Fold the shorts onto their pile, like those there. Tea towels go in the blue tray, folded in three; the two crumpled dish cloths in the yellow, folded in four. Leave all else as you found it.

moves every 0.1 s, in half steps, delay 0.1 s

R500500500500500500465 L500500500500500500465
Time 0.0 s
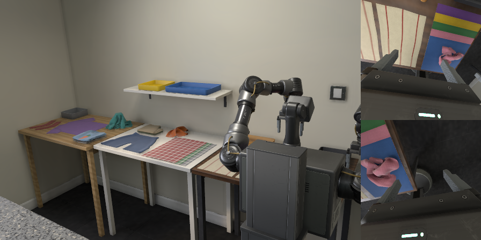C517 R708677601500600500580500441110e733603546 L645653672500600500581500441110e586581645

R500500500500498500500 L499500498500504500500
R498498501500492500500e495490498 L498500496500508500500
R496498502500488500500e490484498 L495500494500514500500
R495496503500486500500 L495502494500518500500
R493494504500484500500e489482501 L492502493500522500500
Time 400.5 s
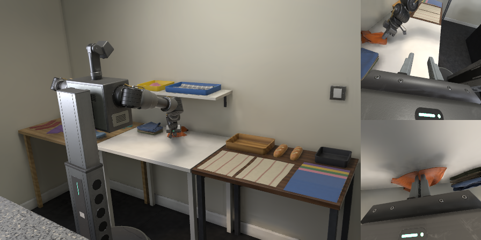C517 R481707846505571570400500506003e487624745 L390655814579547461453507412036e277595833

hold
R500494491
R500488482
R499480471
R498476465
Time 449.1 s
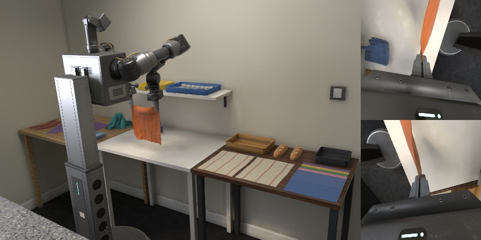C517 R457635765503599510559490580002e500530737 L412635798517599500441510420002e368540843

hold
hold
hold
hold
R500512500 L500512500500498500500
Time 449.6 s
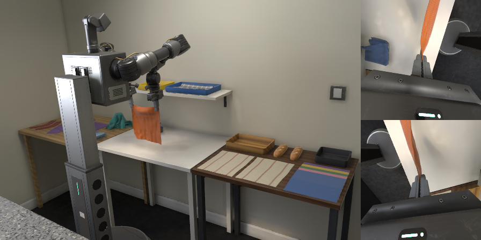C517 R457635765503599510559490580002e500530737 L412635798517599500441510420002e368540843

R501524502 L501524502
R502536504e496526513 L501538502
R503542505 L502544504498500501500
R504548504 L503548505
R504548504498498501500 L503548505
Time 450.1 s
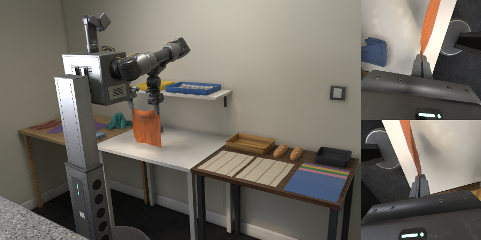C517 R458642765503599510559490580002e500535739 L412642799516599500441510420002e369545843

R504542504 L504542507
R505534506 L505534506498498501500
R509524509 L507524510
R509516513498500501500 L509518513498500501500
R513512518 L513512518498500501500
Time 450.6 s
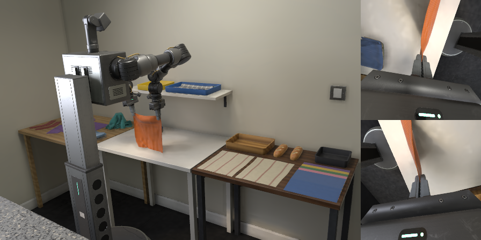C517 R459651767502600509559491581002e501544740 L413651801516599499441508419002e368554844

R515510521498500501500 L515510521
R519510524498500501500 L519508524498500501500
R520510526 L521510528498500501500
R519510529498500501500 L520510526496500502500
R518510527498500501500 L517512525
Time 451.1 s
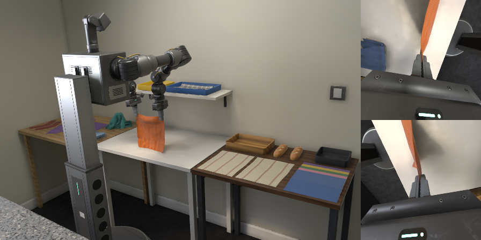C517 R464654773501600507559493581002e501546740 L418654807515599497441506419002e367556844

R517512525498500501500 L516512523
R515514521 L514514524
R514518520e504528498 L515518521
R514520520e504532496 L514520520498500501500e511506495
R516522519 L516522519e509510495
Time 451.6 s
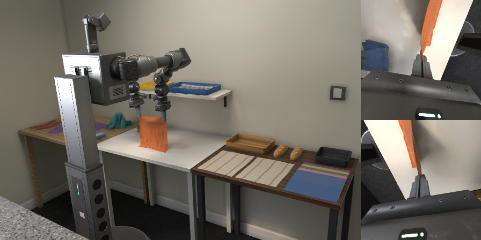C517 R467658779501600506559495581002e501550740 L422658812514599496441505419002e367559844

R516522519498500501500 L517520520e507510496
R514522520 L514524520
R513524521 L513524521500498500500
R513524521 L513524521
R515526521 L514526520
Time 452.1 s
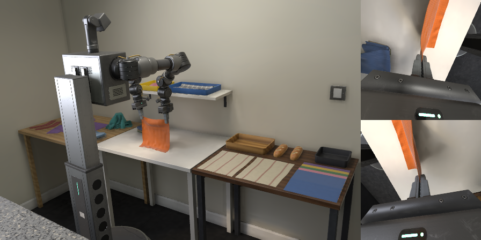C517 R471663784500600505559496581002e500556741 L425663817514599495441504419002e369562844

R518528522 L517528520502500499500
R519532524504500498500 L519530524504500498500
R520534526507500496500e498540496 L518534527505500497500
R520536526509500495500e498544496 L518538527506500495500
R520536526508500494500 L520536526508500494500
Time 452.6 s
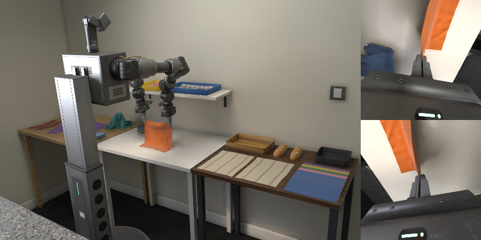C517 R475671790501600508559493580002e498562742 L430671823515599497441506419002e371567842

R517534525508500494500 L519534524508500494500
R513528521506498495500 L515528521508500494500
R510520515506498495500 L510522515
R506510508 L505512509504500498500
R503504501502500499500
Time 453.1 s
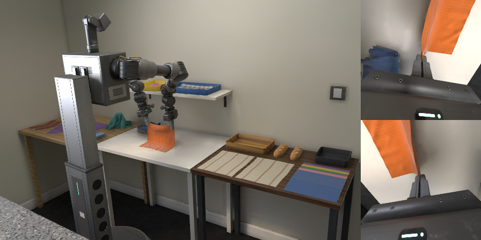C517 R479678795506599513558486580002e496569743 L433678829519598502441513420002e372573840

R502500499
hold
hold
hold
R498504496504500496500 L497502495504498496500
R495506489510500493500 L495506489510498493500
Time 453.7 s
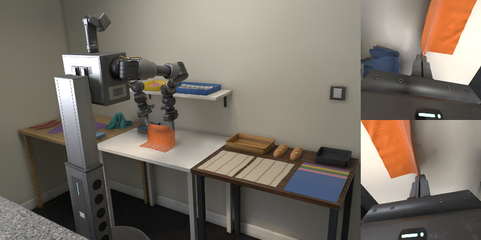C517 R479678795506599513558486580002e496570743 L433678829519598503441514420002e373573840

R489510483515500490500 L491510482514500488500
R488510481519500488500 L489510479518500487500e489514501
R487512479519500488500e516524478 L488510477520500486500e491514500
R489512479519502488500e519534470 L488510477518500487500
R489514479516500487500 L489514479516500487500
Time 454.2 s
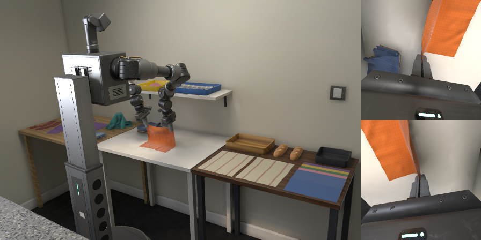C517 R477681791514596525556472577002e499573739 L432681825528595515444529422002e370576840

R490514480514500488500 L487516479514500488500
R488516481513500491500 L487516479513500491500
R487518479513500491500e505534479 L487516479513500491500
R488518477513500491500e506544472 L489518479513500491500e489538492
R489518479512500492500e503542476 L489518479512500492500e478546491
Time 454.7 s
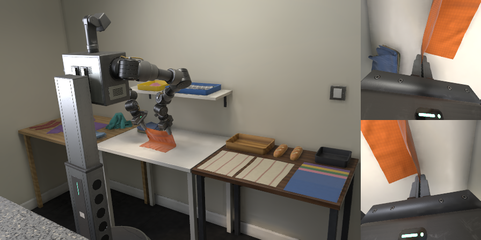C517 R475684786522590537554457573002e501580734 L429684820536590526447543427002e368582839

R489520479512500492500 L489520479512500492500
R487520479512500492500 L489520479512500492500
R487520479512500492500e497536481 L488522481511500490500e487536488
R490520480510500493500e498540474 L488522481509500491500e481540489
R489526479510500493500e497538477 L490524480510500493500e487536487
